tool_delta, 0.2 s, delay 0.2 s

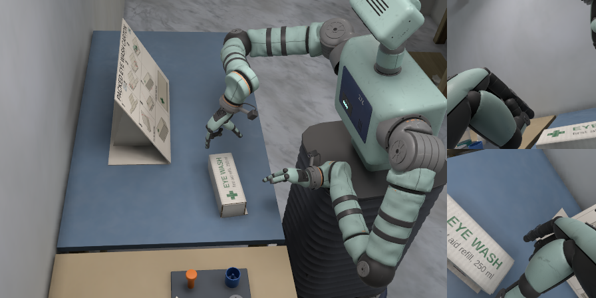R 71 999 1034, 29 95 7, -93 30 -21, 61, tips 13 -11 103, 13 89 104, 5 37 62. L 194 1029 915, -87 48 6, 45 74 50, 0, tips 17 -37 68, 15 -39 104, 5 -36 63. Base. Camera 1147, 5 71 71, 100 -7 0

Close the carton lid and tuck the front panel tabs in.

done
